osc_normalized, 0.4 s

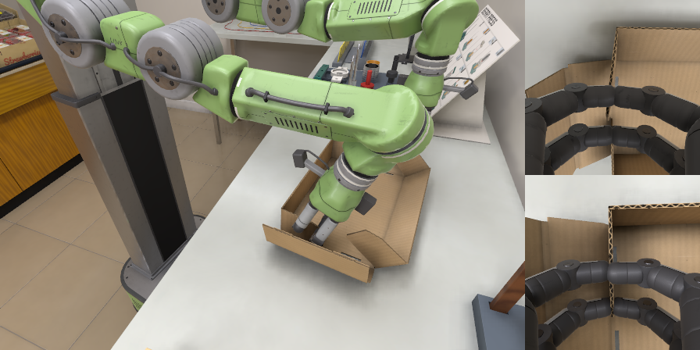R 576 -124 895, -37 -1 -93, -3 100 0, 0, tips 19 -8 128, 18 3 125, -18 6 133, -18 -7 133. L 671 169 953, 0 -1 -100, 3 -100 1, 0, tips 18 6 128, 18 -4 129, -18 -5 128, -18 5 128. Base. Camera 715 -486 1319, -43 66 -62, 85 53 -3

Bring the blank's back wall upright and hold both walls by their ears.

[0.000, 0.000, 0.000, 0.000, 0.000, 0.000, 1.00, 0.000, 0.000, 0.000, 0.000, 0.000, 0.000, 0.000, 0.000, 0.000, 0.000, 0.000, 0.000, -0.012, 0.021, -0.092, 0.000, 0.000, 0.000, 0.99, -0.001, 0.106, 0.070, 0.000, -0.149, 0.119, 0.000, -0.145, 0.115, 0.000, 0.144, 0.114, 0.000, 0.000, 0.000]
